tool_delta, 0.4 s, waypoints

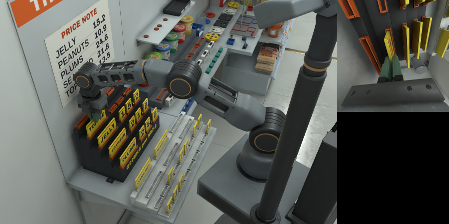R -275 854 949, 0 100 0, 92 0 -39, 5. Base. Camera 1897, 0 66 75, 100 0 0

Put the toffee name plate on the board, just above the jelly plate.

R500500505500500501510 B500500500
